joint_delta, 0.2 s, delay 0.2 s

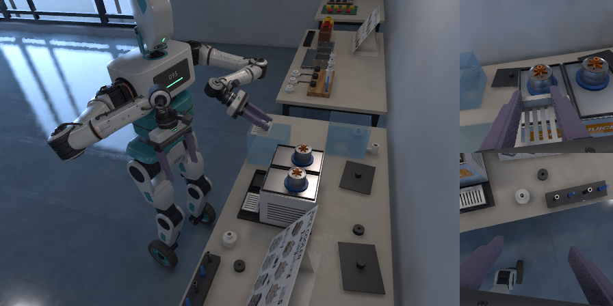R joints 103 64 -80 114 97 -103 56, 424 -301 1099, 15 -2 -99, -10 -100 0, 100. L joints 78 23 -83 123 23 -115 -84, 520 106 1063, 82 23 -53, 27 -96 0, 43. Torso joints 399. Base. Camera 1040 -854 1809, -46 62 -63, 83 56 -6

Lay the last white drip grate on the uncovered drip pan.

R500501500500500501500500 L507487488493503500513490 B500500500
